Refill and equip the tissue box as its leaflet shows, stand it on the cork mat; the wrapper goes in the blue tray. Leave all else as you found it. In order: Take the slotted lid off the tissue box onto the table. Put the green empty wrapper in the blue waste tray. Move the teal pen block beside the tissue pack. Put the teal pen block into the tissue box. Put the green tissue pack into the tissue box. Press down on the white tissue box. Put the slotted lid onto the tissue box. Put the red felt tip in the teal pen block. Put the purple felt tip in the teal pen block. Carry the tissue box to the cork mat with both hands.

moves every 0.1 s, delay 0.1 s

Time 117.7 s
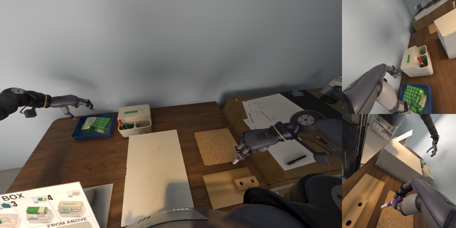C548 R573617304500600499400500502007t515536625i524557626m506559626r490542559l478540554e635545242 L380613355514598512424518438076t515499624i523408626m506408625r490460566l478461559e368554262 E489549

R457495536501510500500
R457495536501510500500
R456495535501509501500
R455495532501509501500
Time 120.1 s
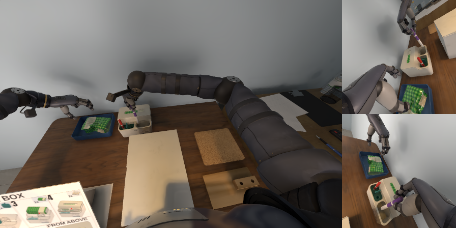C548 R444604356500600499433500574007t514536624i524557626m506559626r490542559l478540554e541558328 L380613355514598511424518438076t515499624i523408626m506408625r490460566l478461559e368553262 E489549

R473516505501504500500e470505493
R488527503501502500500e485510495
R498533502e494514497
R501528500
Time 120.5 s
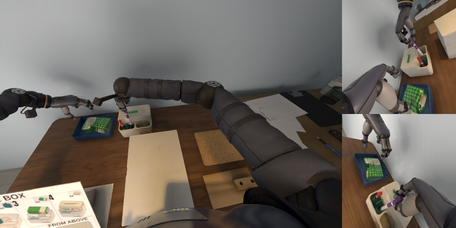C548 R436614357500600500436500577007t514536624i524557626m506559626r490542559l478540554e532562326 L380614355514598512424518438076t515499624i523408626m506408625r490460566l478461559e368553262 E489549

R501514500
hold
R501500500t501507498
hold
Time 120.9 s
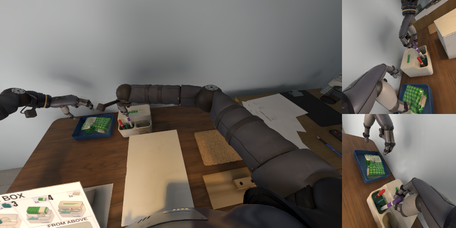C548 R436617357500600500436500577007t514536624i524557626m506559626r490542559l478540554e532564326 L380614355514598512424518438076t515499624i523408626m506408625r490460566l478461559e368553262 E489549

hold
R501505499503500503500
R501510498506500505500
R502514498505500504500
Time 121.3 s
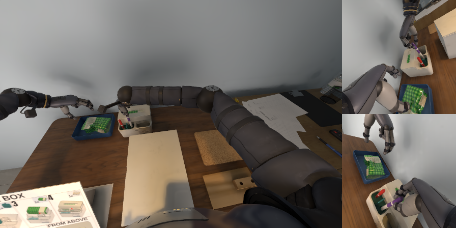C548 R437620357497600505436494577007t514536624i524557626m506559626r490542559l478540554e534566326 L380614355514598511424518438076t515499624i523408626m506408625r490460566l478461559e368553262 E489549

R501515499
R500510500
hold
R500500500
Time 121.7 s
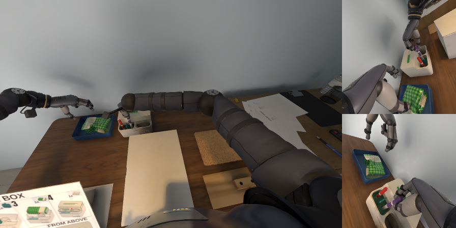C548 R436624357495600506437492577007t514536624i524557626m506559626r490542559l478540554e535569325 L380614355514598511424518438076t515499624i523408626m506408625r490460566l478461559e368553262 E489549

hold
hold
hold
R500510500
R500519499
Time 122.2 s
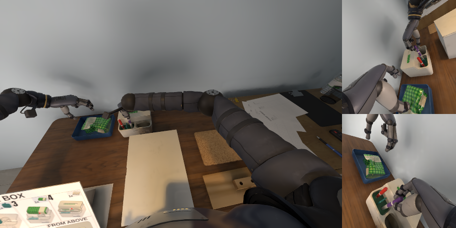C548 R436625357495600506437492577007t514536624i524557626m506559626r490542559l478540554e535570325 L380614355514598512424518438076t515499624i523408626m506408625r490460566l478461559e368553262 E489549

R500524499
R500521500
R500513500
Rt502507499
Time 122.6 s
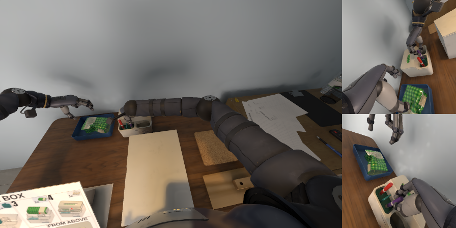C548 R437634357495600506437492577007t514536624i524557626m506559626r490542559l478540554e534575324 L380614355514598511424518438076t515499624i523408626m506408625r490460566l478461559e368553262 E489549

hold
hold
R500501500t501506499i499497499m500497499 L519504508501503498500
Rt500502499i500499499m500499499 L537508516503506495500
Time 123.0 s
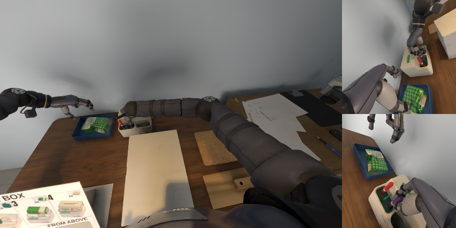C548 R437634357495600506437492577007t515536625i524557626m506559626r490542559l478540554e534575324 L383614356515598512423519439076t515499624i523408626m506408625r490460566l478461559e369553263 E489549

Rt500499500i500501500m500501500 L546511520504507494500
R501499501t500498500i500502500m500502500 L545510520505507494500
Rt500496500i500503500m500503500 L545510519505507494500
R500495499t500495500i500504500m500504500 L544510519504506493500
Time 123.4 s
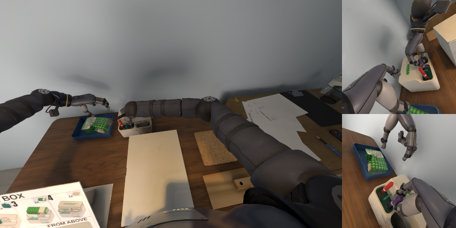C548 R436634357495600506437492577011t515534625i524559626m506561626r490542559l478540554e534575323 L403619365525595516419530449076t515499624i523408626m506408625r490460566l478461559e374559272 E489549

R500484499t500489500i500512500m500511500r500500502l500500502e501488504 L544510519504506493500
R501473501t500483500i500518500m500518500l501498503 L542510518504506494500
R504472503500497501500t500477499i500524499m500522499 L526506511503504496500
R507478505501494502500t500477499i500523499m500522499r500500502l501499503 L509501503
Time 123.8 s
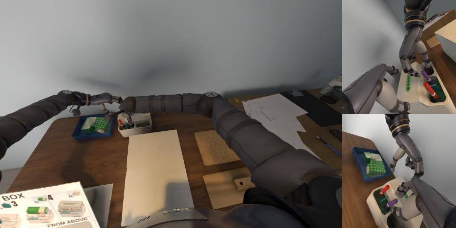C548 R437625357494600506435491576046t515517625i524577626m506579626r490542561l479538557e536569325 L420622371535592518418539457076t515499624i523408626m506408625r490460566l478461559e382566280 E489549

R511487509502491503500m500514499r500500502
R513495511503489505500i500507500r500500502
R515499513503488505500r500500502l500500501 L500500500
R515501513502487505500
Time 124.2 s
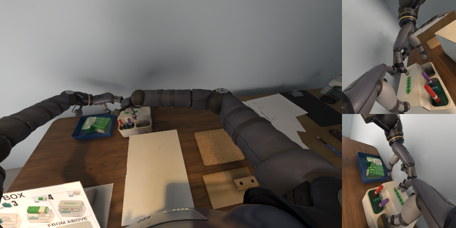C548 R442621362487599509425484564076t515501624i524592625m506592625r490542564l479538559e546569327 L420622372535592518419539457076t515499624i523408626m506408625r490460566l478461559e382566280 E489549

R515502513502486505500l500501501
R515502513502487505500r500499501
R515501513502487506500e518496501
R514501513503487506500r500499501
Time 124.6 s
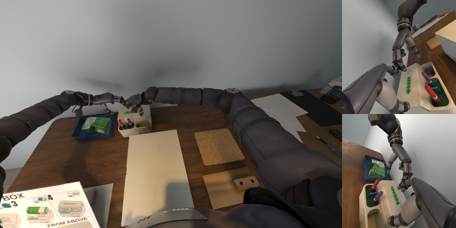C548 R448622367478597509415477548077t515501624i524592625m506593625r490541565l479539559e554568328 L420622372535592518419539457076t515499624i523408626m506408625r490460566l478461559e382566280 E489549

R515500514503487505500
R515501513503487505500
R515500514503487505500
R515501514503487505500
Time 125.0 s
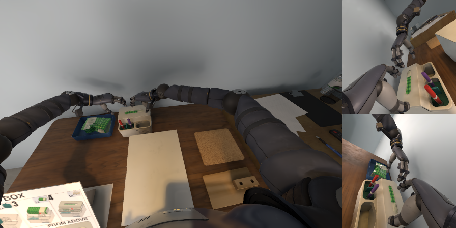C548 R454622374469595508410468530077t515501624i524592625m506593625r490540566l479539560e560572326 L420623372535592518419539457076t515499624i523408626m506408625r490460566l478461559e382566280 E489549

R514501513503487505500
R513502512503488505500
R508501507502492504500
R503500502
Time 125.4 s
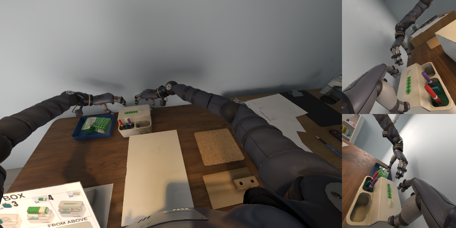C548 R459623378461592506409461514077t515501624i524592625m506593625r490540566l479539560e559581323 L420623372535592518419539457076t515499624i523408626m506408625r490460566l478461559e382566280 E489549

hold
hold
R500514500 L500513500
R500527500 L500527501
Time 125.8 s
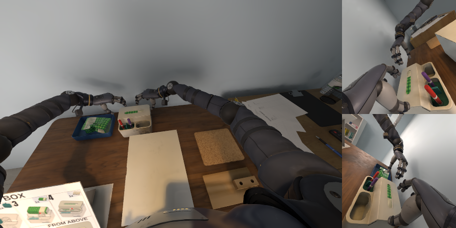C548 R459625379461592506409461513077t515501624i524592625m506593625r490540566l479539560e559582323 L419624372535592519419539457076t515499624i523408626m506408625r490460566l478461559e382567281 E489549

R499533500 L500533501
R499528501 L500529501
R498522499e491508497 L502522500
R495515498 L505515500
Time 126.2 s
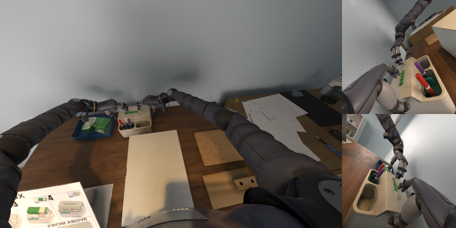C548 R458637378461592505409461514077t515501624i524592625m506593625r490540566l479539560e555588320 L420637372535592518419539457076t515499624i523408626m506408625r490460566l478461559e387574283 E489549

R492508498 L509508501
R490503498 L511503501
R488500498 L511500502
R489500498 L512500502t501498501
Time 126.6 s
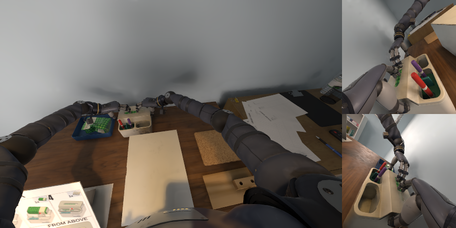C548 R455639378462592506409461514082t513496624i524592625m506593625r490540566l479539560e551589320 L423639373534592518418539457080t513502624i523408626m506408625r490460566l478461559e388575284 E489549

R491500498t502507501 L511500502t502496501
Rt503510501 Lt504492501
Rt504512501 Lt505489502
Rt504514501 Lt505487502
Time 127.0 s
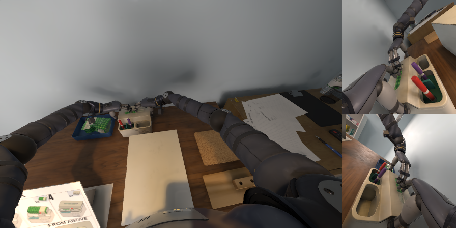C548 R454639378463593506408462514084t513494623i524592625m506593625r490540566l479539560e549588321 L424638373533592518418538457084t512507623i523408626m506408625r490460566l478461559e388575284 E489549

R494499498t505515501 L506500500t506485502
R494491498t505516501 L506492500t506483502
R494481497t505517501 L506483501t507482502
R497475497t506518501 L510477501t507480502
R504476496t506518501 L517477499t507478501
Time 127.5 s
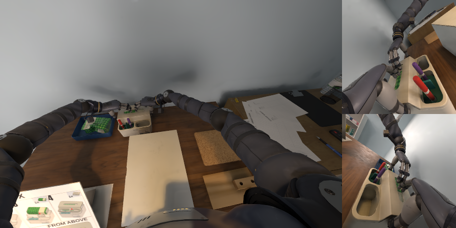C548 R454635378463593506408462514082t513496623i524592625m506593625r490540566l479539560e553586321 L424635372533592518418538457085t513507623i523408626m506408625r490460566l478461559e386572282 E489549

R516483496t507519501 L530483499t508476501
R527489496t507521501e531496500 L541489500t508475501
R535493496t507522501 L550494501t508476500
R539495497t508523500 L555495500t508475500
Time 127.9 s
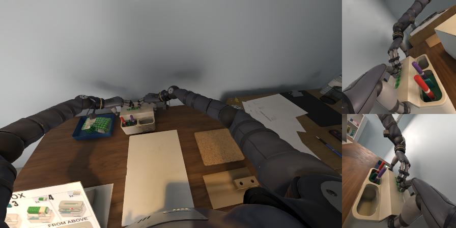C548 R465630378463593507408462513082t513496624i524592625m506593625r490540566l479539560e566584321 L434630373533593518418538457081t513504624i523408626m506408625r490460566l478461559e386569283 E489549

R540496496t508524500 L556495499500501498500t508475500
R539496495t508525500 L556495499t509475500
R538495495499500502500t509525500e532499490 L556496499t509474499
R538496496t509525500e531497489 L557496499
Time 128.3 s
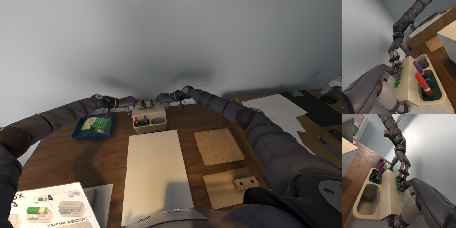C548 R485630378463593507408462514080t513497624i524592625m506593625r490540566l479539560e581584317 L453630373533593518418538457080t514503624i523408626m506408625r490460566l478461559e390568288 E489549

R538496496t509526499 L557496499t509473499
R538496496t509527499 L557495499t509473499
R538496496t510528499 L557495498t509473499
R537496495t510528499 L557495498t509472499
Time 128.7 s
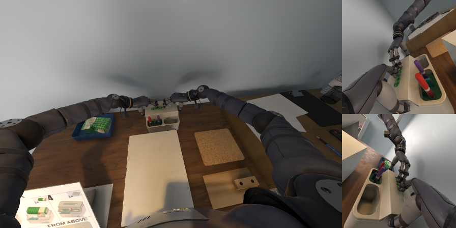C548 R505630378463593507408463514079t513498624i524592625m506593625r490540566l479539560e593583311 L473629373533593518418538458079t514501624i523408626m506408625r490460566l478461559e398566294 E489549

R537496495e522496487 L557496498
R536496495499500502500t510528499 L557496498
R536497494t510529498 L557495496t510471499
R535497492t510529499 L555495494
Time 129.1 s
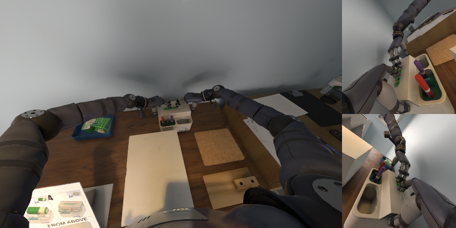C548 R525629377463593507408463514079t514498624i524592625m506593625r490540566l479539560e603581304 L493629373533593518417538458079t514502624i523408626m506408625r490460566l478461559e410564301 E489549

R533497490t510530499 L554496491
R532497487 L553496488500500498500t510470499
R531497485e520492482 L552495485
R530497482t509531499 L551496483t510469499
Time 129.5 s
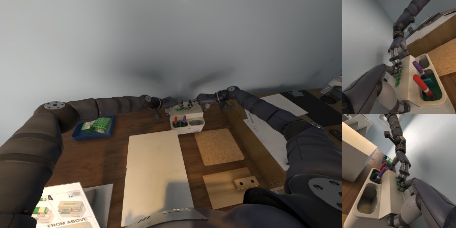C548 R543629374464593507408463514079t515498624i524592625m506593625r490540566l479539560e612579297 L511629369533593518417537458079t514502624i523408626m506408625r490460566l478461559e421561305 E489549

R529497479 L549496480
R527498476499500503500 L547496476
R526498473 L546496473500500498500
R525498470 L545496471t511469499
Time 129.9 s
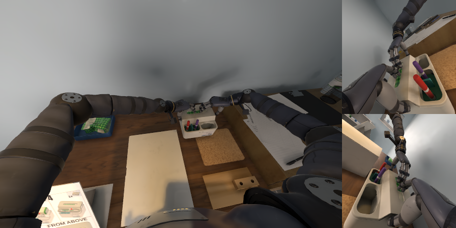C548 R560629366463593507408463515080t515498624i524592625m506593625r490540566l479539560e621575287 L528629361533593517417537458079t514502624i523408626m506408625r490460566l478461559e433555308 E489549

R523498467 L543496468
R522498465 L542497466500500497500e528493501
R522498464499500503500 L541497465e525499500
R521499465 L540497465e525502500
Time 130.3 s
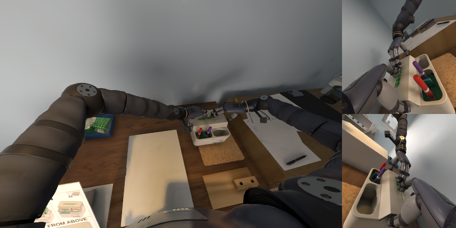C548 R574629353464593507408463515080t515497624i524592625m506593625r490540566l479539560e629566275 L542630349534593517417538459080t515503624i523408626m506408625r490460566l478461559e444551309 E489549

R519500466t509531499 L538498467e525508499
R517501469499500503500 L536500470t510469500e520512498
R509506478 L527504479500500498500e514518498
R499512487 L517510487e507524498
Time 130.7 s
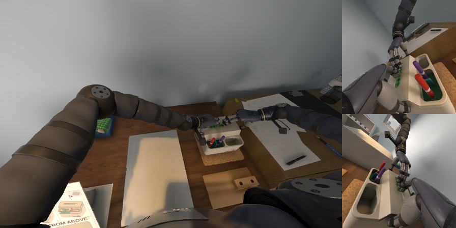C548 R586631340464593508408463515080t515497624i524592625m506593625r490540566l479539560e632558268 L555631336534593517417538460081t515504624i523408626m506408625r490460566l478461559e451554308 E489549

R493515494 L510513495e502528498
R490515497t508531499 L508513498t509467500e500528497
R490510498 L506507499
L507500498t509466500
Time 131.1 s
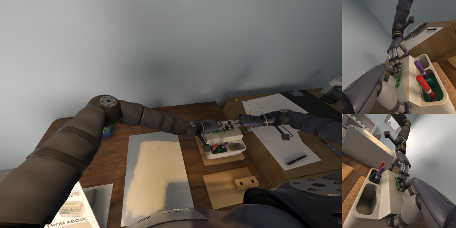C548 R588637338464593507408463515080t514497624i524592625m506593625r490540566l479539560e632560269 L556637334534593517417537460082t515505624i523408626m506408625r490460566l478461559e451562307 E489549

Lt509466499
Rt509530500
R489499498 L506499498t510466499
hold
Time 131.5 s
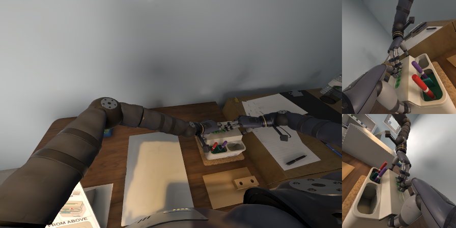C548 R588637339464593507408463515081t514497624i524592625m506593625r490540566l479539560e632560269 L556637335533593517416537460081t515503624i523408626m506408625r490460566l478461559e451562308 E489549

hold
hold
R494499499t510525502i500507500m500506500 L503498498t509474502i500494500m500494500
R499499499t510519504i500510500m500510500 L499498497t509481504i500492500m500490500
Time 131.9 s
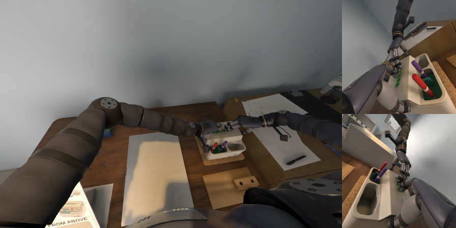C548 R588637339463593507408463515083t514496624i524594625m506594625r490540566l479539560e632561269 L556637334533593517416537460080t515501624i523406626m506407625r490460566l478461559e450562308 E489549

R502499500t509515504 L496498497t509486504m500491500e487513499
R504499499t507510503 L494499497t507491503i500495500
R506500500t506507501 L492500497t506494501
R507500500t504503500 L492500497t504499500
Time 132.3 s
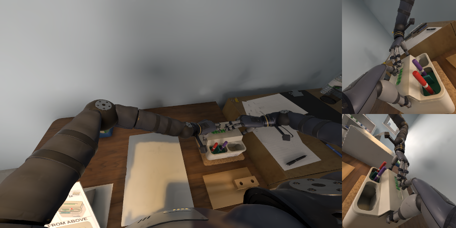C548 R591637339462592507409461515084t520503627i524602625m506602625r490540566l479539560e632561269 L553637334535592517417539460082t521494627i524398625m507398625r490460566l478461559e445565308 E489549

R505500500t501499499 L494500498t501503499e491507499
Rt498493499 Lt496511498
Rt494489498 Lt493513497
Rt494490498 Lt494511498
